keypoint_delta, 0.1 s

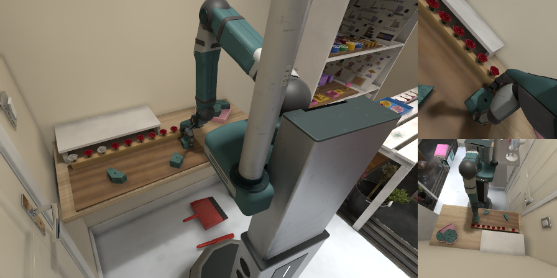R -68 690 871, 0 100 0, -62 0 78, 35, tips 16 12 125, 15 80 126, 7 43 71. Base. Camera 734, 3 61 79, 100 -6 0

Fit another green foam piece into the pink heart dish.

R500500500497500504503499497t500503500i500498500m500500501
